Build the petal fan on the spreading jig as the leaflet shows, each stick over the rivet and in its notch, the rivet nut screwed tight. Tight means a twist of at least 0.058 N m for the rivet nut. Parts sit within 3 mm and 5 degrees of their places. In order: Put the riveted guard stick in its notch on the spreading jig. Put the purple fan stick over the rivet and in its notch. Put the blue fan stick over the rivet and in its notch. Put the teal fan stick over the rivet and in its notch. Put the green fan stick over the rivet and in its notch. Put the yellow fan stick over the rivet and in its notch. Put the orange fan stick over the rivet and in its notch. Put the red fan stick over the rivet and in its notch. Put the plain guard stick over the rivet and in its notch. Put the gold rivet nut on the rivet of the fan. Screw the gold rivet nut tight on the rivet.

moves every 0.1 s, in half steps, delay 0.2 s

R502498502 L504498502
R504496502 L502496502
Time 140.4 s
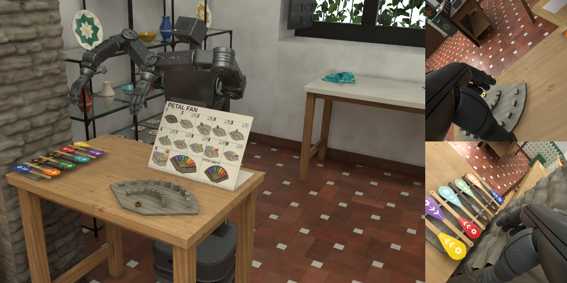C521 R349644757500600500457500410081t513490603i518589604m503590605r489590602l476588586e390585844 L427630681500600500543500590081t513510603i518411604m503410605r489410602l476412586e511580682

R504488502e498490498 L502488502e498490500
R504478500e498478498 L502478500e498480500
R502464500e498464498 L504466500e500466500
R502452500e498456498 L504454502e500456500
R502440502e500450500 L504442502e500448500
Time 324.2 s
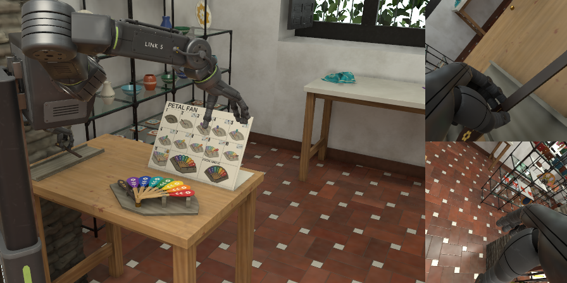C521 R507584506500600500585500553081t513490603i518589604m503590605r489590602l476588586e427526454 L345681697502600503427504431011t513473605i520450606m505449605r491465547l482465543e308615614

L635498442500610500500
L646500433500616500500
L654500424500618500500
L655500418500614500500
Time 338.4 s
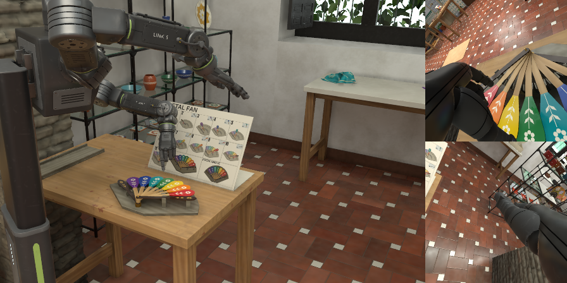C521 R505584542500600500581500558024t551584564i522617586m504626589r486621583l467601574e427526485 L457668633501600499494501600061t512510603i513411604m505463563r492466556l482467550e389614682

Rt481483513i501479513m501429457r505419466l513432488
Rt483488506m501468452r503451451l512449462
Rt489495501
Rt496498500m500500491l503498483
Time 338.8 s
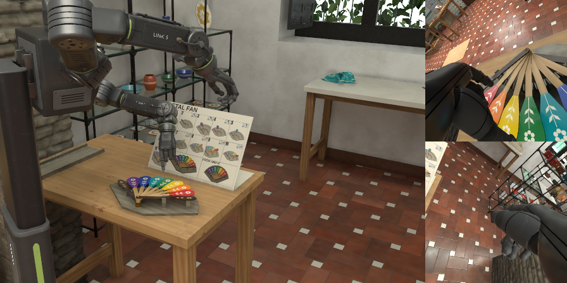C521 R505584542500600500581500558000t534570579i524597600m505535570r491534574l476539576e427526485 L457668633501600499494501600061t512510603i513411604m505463563r492466556l482467550e389614682

Rt500498500m500500497r500501495l501500495
Rr500501496l500501496
Rt500499500m500500499r500500498l500500498
Rr500500499l500500499 L494500508500496500500t500492501i499509500
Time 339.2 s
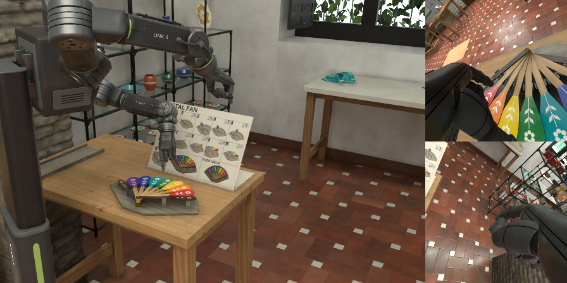C521 R505584542500600500581500558000t528566579i524593602m504534554r491531551l482531548e427526485 L457668633501600499494501600061t512510603i513411604m505463563r492466556l482467550e389614682

L489502525500488500500t501488497i500515492
Rl500501499 L481506547500476500500t500485491i500516488
L470510574500466500500t500487487i501511488
L454516597500458500500t500490490i501510494
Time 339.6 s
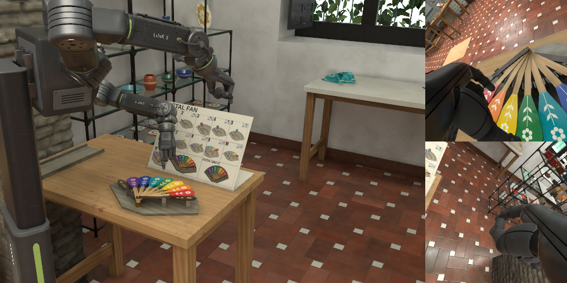C521 R505584542500600500581500558000t527566579i524593602m504534554r492531550l481531546e427526485 L456669634501600499491501600044t513500602i513425600m505463563r492466556l482467550e388614683

L435520622500456500500t501489495i501510499
L418526637500460500500t501490498i500505500
L403526644500472502500t500496499i500505500
L391524643t500499500
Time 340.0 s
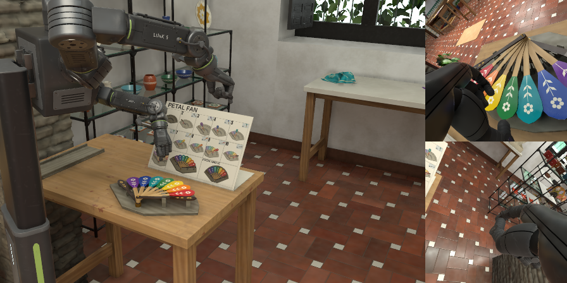C521 R505584542500600500581500558000t527566579i524593602m504534554r492531550l481532546e427526485 L450671650502600499469501595022t514486591i514438592m505463563r492466556l482467550e376614690

L382516639500496502500
L380508638500502502500t500498500
L384502639502500502500t500499500i500501500
L401500644502490502500t500497499i500504499m500500499r500500499l500500499
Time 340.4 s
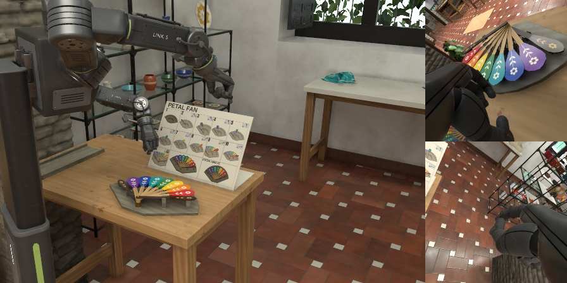C521 R504584542500600500581500558000t527566579i524593602m504534554r492531550l481532546e427526485 L433675673501600499461501592018t514483591i514442591m505463563r492467556l482467550e358610698

L427500653502466502500t500498500i500501500m500501500r500499500l501500500
L459500653500440502500t500498499i500502499m500500499
L495498641500420502500t501499500i500499500m500500501l500500501
L519498621500410500500
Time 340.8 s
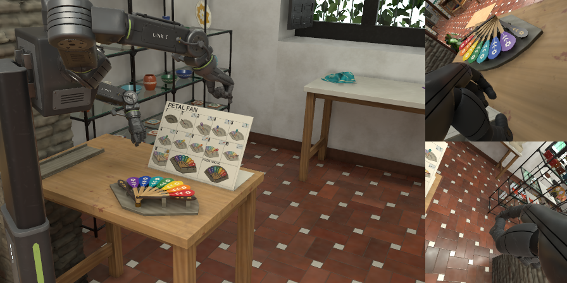C521 R504584542500600500581500558000t527566579i524593602m504534554r492531550l481532546e427526485 L419675696500600500453501588013t514480590i514444591m505464562r492466555l482467550e345603702

L534498598502412500500t500500501
L539498578502418500500r500501500
L540498564502426500500
L539498552502434500500m500500499
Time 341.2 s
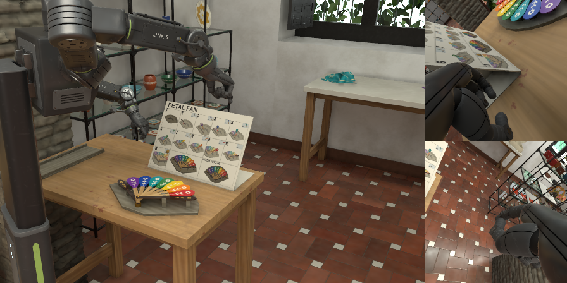C521 R504584543500600500581500558000t527566579i524593602m504534554r492531550l481532546e427526485 L421675715500600499418500558013t514479591i514443591m505464563r492466556l482467550e343601703

L537498546502440500500
L537502540502444498500
L536510536502446498500
L536526534502448498500
